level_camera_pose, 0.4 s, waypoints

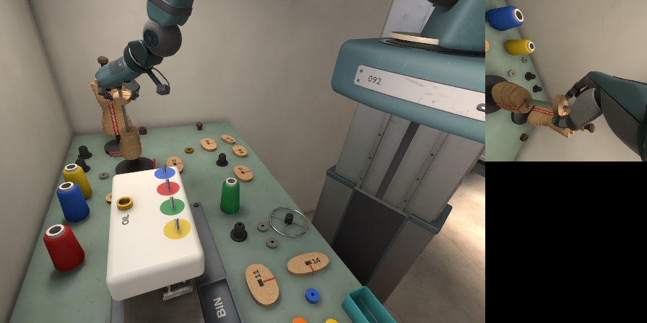R -308 233 642, -22 75 63, -95 -1 -31, 25, tips 15 19 124, 15 72 125, 6 45 64. Base. Camera 478, 4 54 84, 100 -7 0
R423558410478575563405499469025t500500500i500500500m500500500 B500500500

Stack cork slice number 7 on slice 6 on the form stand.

R423579410478575563405498469010t500506499i501494499m500499501
